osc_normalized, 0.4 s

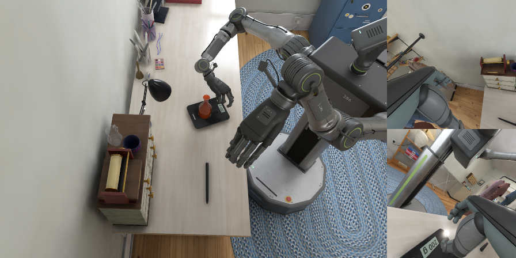R 258 -461 95, 10 37 -92, -13 92 36, 51, tips 18 21 148, 28 90 150, 7 90 149, -12 48 79, -25 46 71. L 707 -61 778, 0 0 -100, -100 0 0, 114, tips 18 13 147, 25 -124 148, 5 -124 149, -15 -125 145, -33 -123 122. Camera 1110 102 1549, -36 -33 -87, -72 69 3

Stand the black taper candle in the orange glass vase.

[0.391, 0.418, 0.019, -0.117, -0.127, -0.013, 0.11, 0.000, 0.000, 0.000, 0.000, 0.000, 0.000, 0.000, 0.000, 0.000, 0.000, 0.000, 0.000, 0.000, 0.000, 0.000, 0.002, -0.002, -0.001, 0.000, 0.000, 0.000, -1.00, 0.000, 0.000, 0.000, 0.000, 0.000, 0.000, 0.000, 0.000, 0.000, 0.000, 0.000, 0.000, 0.000, 0.000, 0.000]
